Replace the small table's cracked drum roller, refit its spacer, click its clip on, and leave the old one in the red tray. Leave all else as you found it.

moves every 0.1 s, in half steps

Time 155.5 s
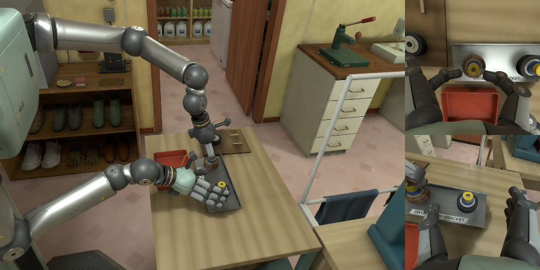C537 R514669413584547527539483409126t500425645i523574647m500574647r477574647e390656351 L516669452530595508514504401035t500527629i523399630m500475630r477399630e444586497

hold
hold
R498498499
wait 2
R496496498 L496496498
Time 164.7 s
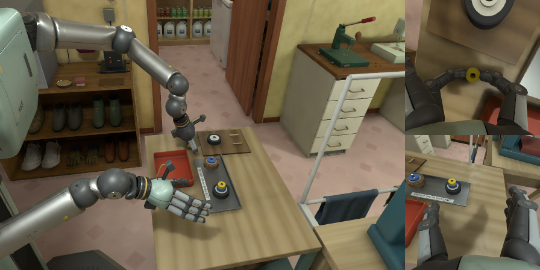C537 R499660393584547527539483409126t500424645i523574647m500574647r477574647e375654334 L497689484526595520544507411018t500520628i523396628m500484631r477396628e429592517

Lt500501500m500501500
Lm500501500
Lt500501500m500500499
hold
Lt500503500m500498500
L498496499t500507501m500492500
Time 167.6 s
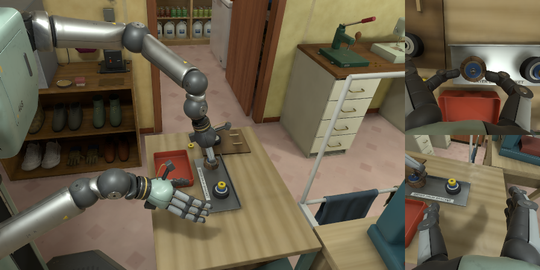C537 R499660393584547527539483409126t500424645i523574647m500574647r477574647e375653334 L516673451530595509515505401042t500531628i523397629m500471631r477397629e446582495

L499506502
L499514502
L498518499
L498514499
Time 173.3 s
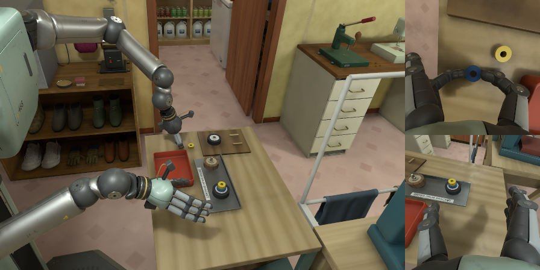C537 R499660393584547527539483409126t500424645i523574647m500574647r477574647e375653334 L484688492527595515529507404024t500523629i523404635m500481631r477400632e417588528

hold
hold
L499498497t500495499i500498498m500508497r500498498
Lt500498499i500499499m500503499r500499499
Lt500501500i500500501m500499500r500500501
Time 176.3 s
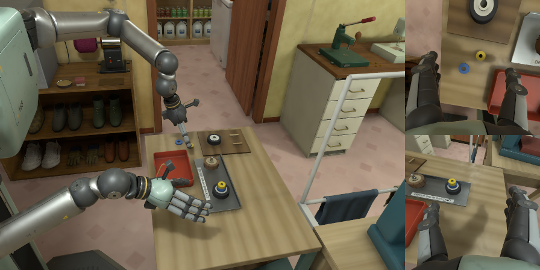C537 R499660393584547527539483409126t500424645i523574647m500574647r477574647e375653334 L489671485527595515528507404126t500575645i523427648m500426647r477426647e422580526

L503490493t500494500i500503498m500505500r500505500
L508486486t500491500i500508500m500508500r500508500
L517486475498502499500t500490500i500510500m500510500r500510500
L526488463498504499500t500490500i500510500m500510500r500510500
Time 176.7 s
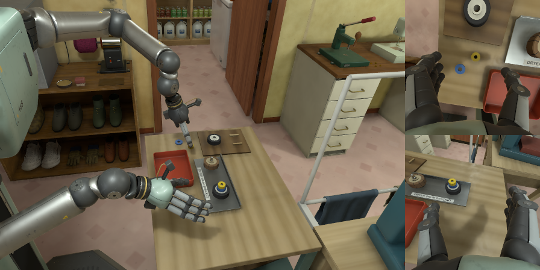C537 R499660393584547527539483409126t500424645i523574647m500574647r477574647e375653334 L492669482528595514528506404111t500565646i523437647m500437647r477437647e424580524

L535490452497506501500t500492499i500510499m500510499r500510499e538494466
L540494445497508501500t500494499i500510499m500510499r500511499e543494457
L543498442496508500500t500495500i500510500m500510500r500510500
L541500441496508500500t500494500i500504500m500504500r500504500
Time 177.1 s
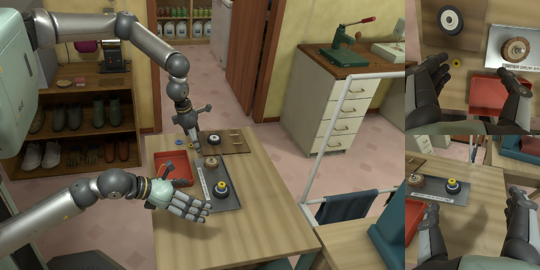C537 R499660393584547527539483409126t500424645i523574647m500574647r477574647e375654334 L499668472527596510523504403093t500558645i523448647m500448646r477448646e433579516

L541498443497508501500t500492500i500504500m500504500r500504500
L541498443497508501500t500501500i500501500m500502500r500502500
L541498443496510500500t500497500i500505500m500505500r500505500
L538498444494510500500t500500499i500501500m500501500r500501500
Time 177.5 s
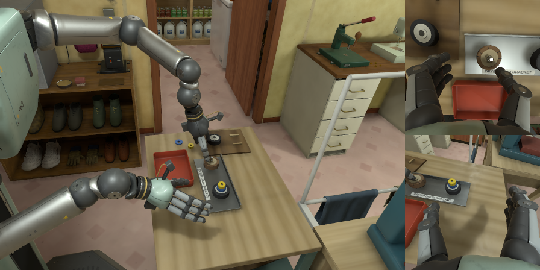C537 R499660393584547527539483409126t500424645i523574647m500574647r477574647e375654334 L510668458527596505515501401085t500555645i523452647m500452647r477452646e441580506

L535502452496506498500t500495499
L527504461t500495500i500501500m500501500r500501500
L515510474t500497500i500499500m500499500r500499500
L505514489
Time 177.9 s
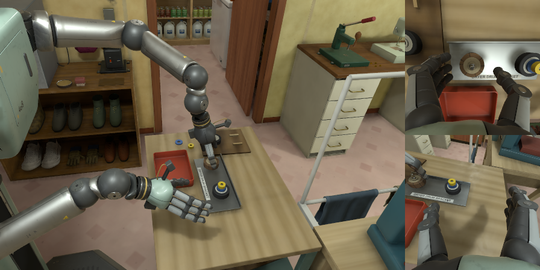C537 R499660393584547527539483409126t500424645i523574647m500574647r477574647e375654334 L515670451527596504514500401081t500551645i523452647m500452646r477453646e445581498

L501510498
hold
hold
hold
L497510501t500498500i500502500m500502500r500502500
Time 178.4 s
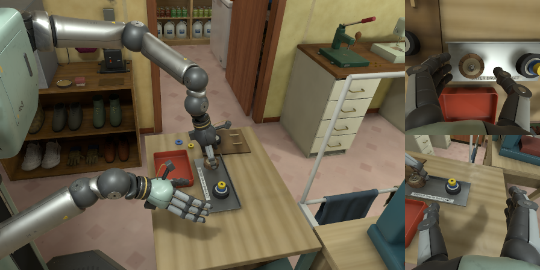C537 R499660393584547527539483409126t500424645i523574647m500574647r477574647e375654334 L515671451527596504514500401081t500550645i523452647m500452647r477452646e445582497

L496522500t500495500i500505500m500505500r500506500
L496526498t500492500i500508500m500509500r500509500
L498522499500502500500t500489500i500510500m500511500r500511500
L497514501t500491500i500511500m500512500r500511500
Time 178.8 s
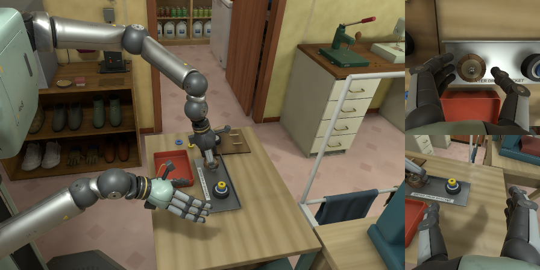C537 R499660393584547527539483409126t500424645i523574647m500574647r477574647e375654334 L515677451527596504513500401067t500544645i523459647m500460647r477460646e445584496

Lt500492500i500512500m500511500r500511500
Lt500492500i500505500m500505500r500505500
Lt500495500i500505500m500499500r500505500
Lm500503500r500502500
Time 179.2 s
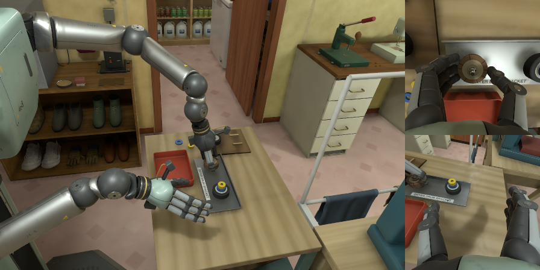C537 R499660393584547527539483409126t500424645i523574647m500574647r477574647e375654334 L515677451527596504513500401055t500537645i523468647m500465647r477469647e445585496

Lt500487497i500507498m500510498r500507498
L498498499t500477494i500511497m500516497r500511497
Lt500474492i500512497m500518496r500512497
Lt500473492i500514497m500520496r500512498
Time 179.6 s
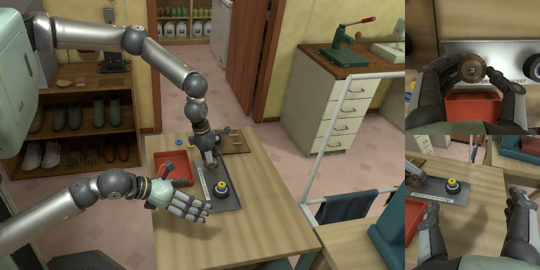C537 R499660393584547527539483409126t500424645i523574647m500574647r477574647e375654334 L515677451527596504513500401051t500534644i523472646m500465647r477473645e445585496

Lt500474492m500521496
Lt500475493i500513498
Lt500476493i500512498m500520496r500510498
L498494499t500477494i500511498m500519497
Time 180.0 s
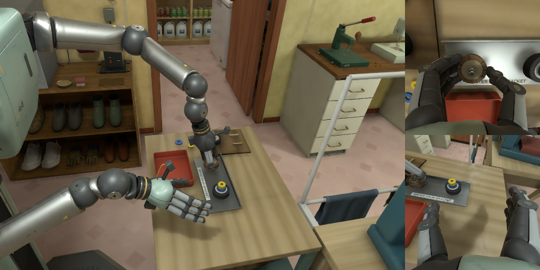C537 R499660393584547527539483409126t500424645i523574647m500574647r477574647e375654334 L515677451527596504513500401051t500534644i523472646m500465647r477474646e445585496

L498482499t500478494m500518496r500509498
L498468499t500479495i500510498
L498458499r500508498
L496454498t500480495m500517497
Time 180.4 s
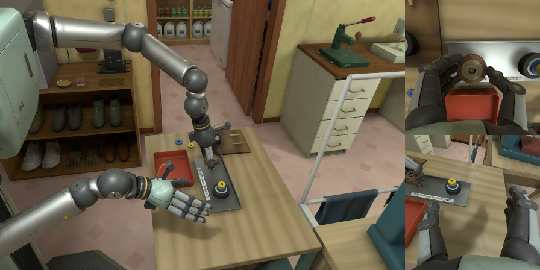C537 R499660393584547527539483409126t500424645i523574647m500574647r477574647e375654334 L515672451527596504513500401051t500534645i523472646m500465647r477473646e445582497

L488456497i500509498
L474462494
L445478491500498500500e491480522
L418490488e485476531
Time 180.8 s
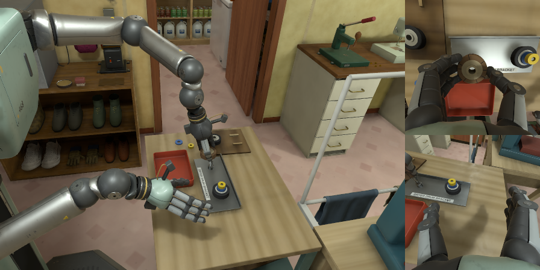C537 R499660393584547527539483409126t500424645i523574647m500574647r477574647e375654334 L509664449528596504513500401051t500534645i523472646m500465647r477473646e444577501

L399500487e485466531
L394506485e487476527
Re504504500 L398516484499498502500e489498517
L411526485e496494505
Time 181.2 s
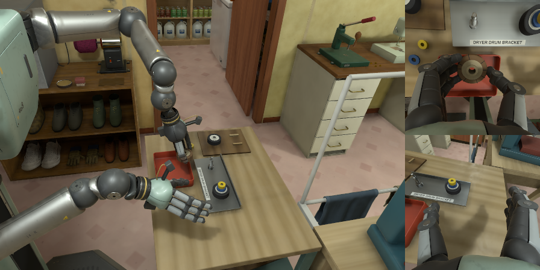C537 R499660393584547527539483409126t500424645i523574647m500574647r477574647e375654334 L488666446528596504514500401051t500534645i523472646m500465647r477473646e440573507

L443532492e500498496
L469536496
L490520498
L496508498
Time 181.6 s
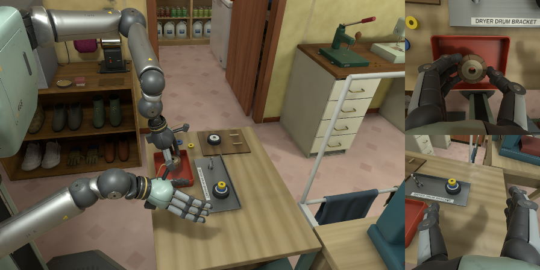C537 R499660393584547527539483409126t500424645i523574647m500574647r477574647e375653334 L480673445527596504515500401051t500534645i523472646m500465647r477473646e440574507

hold
hold
L497512501
L497528503
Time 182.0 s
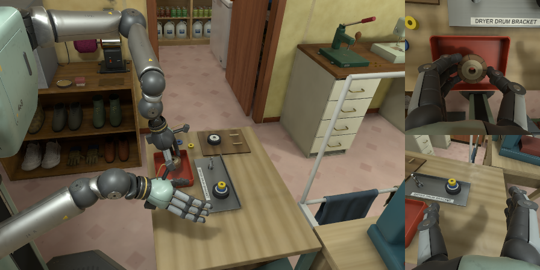C537 R499660393584547527539483409126t500424645i523574647m500574647r477574647e375653334 L480674445527596504515500401051t500534645i523472646m500465647r477473646e440575507

L497534503
L497530501
L497524501
L497522501
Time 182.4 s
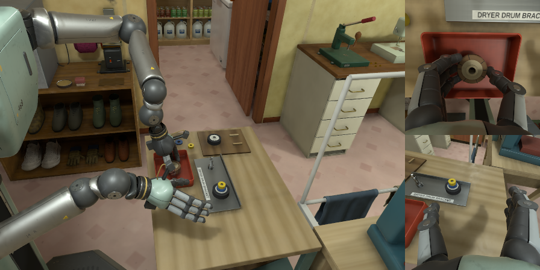C537 R499660393584547527539483409126t500424645i523574647m500574647r477574647e375653334 L480681446527596504515500401051t500534645i523472646m500465647r477473646e440579506

L498512499
L498502499
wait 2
Lt500490498i500505499m500509499r500504499
L498498499t500499500i500501500m500501500r500501500
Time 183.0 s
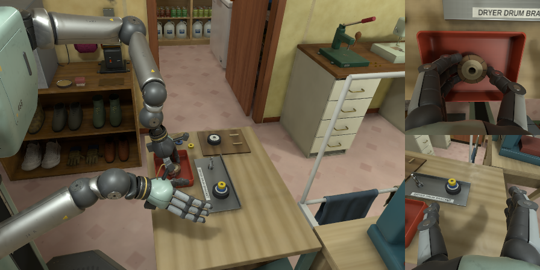C537 R499660393584547527539483409126t500424645i523574647m500574647r477574647e375653334 L480682446527596504515500401052t500535645i523472646m500465647r477473646e440580506

Lt500501500i500499500m500499500r500499500
hold
Lt500500499i500499500m500499500r500499500
L498496499t500501500i500499500m500499500r500498500
L498484499t500504500i500494500m500495500r500494500
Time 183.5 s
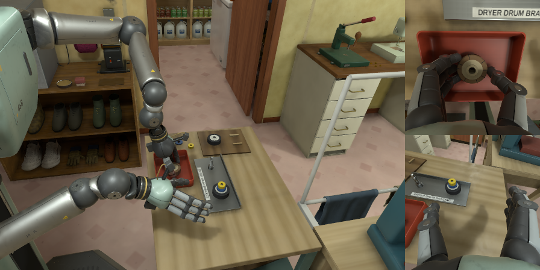C537 R499660393584547527539483409126t500424645i523574647m500574647r477574647e375653334 L480682446527596504515500401056t500537645i523470647m500463647r477472646e440580506

L499468502t500509500i500487500m500492500r500486500
L507456509t500511500i500486500m500490500r500485500
L518454520t500512500i500486499m500489499r500485500
L537464541500498500500t500508500i500491499m500493499
